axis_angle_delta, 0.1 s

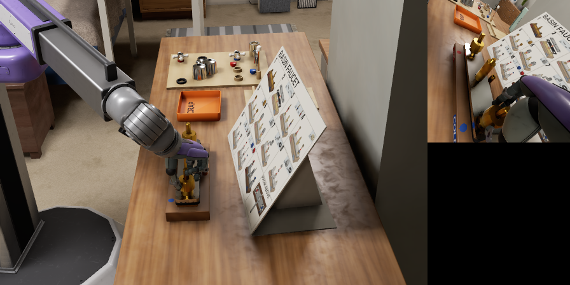R 629 -468 86, 0 0 -100, 57 82 0, 34, tips 15 22 122, 24 70 124, 6 72 123, -8 32 78, -18 32 70. Camera 832 -1480 824, -11 84 -53, 99 11 -4

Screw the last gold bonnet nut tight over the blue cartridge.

position: 0.0 0.1 0.0; rotation: 0.00 0.00 -1.00 14.5; gripper: 1.7; thumb: 0.1 0.9 -0.2; index: -0.1 -0.5 -0.1; middle: 0.0 -0.5 -0.1; ring: 0.0 0.0 -0.1; little: 0.1 0.0 0.0
